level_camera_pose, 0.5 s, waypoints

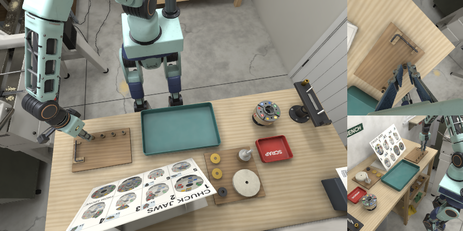R -382 739 241, -1 100 1, -91 -1 42, 17. Base. Camera 809, -2 91 41, 100 2 0
R404685310499600501409499542017 B500500500

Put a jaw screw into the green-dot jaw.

R406691311499600501409499542017
